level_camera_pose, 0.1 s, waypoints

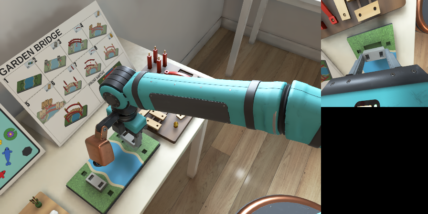R -99 717 449, 0 100 0, 79 0 -61, 58. Camera 786, -1 79 62, 100 1 0
R475679362500600500579500439058

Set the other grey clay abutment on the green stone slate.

R475682364500600500582500443046
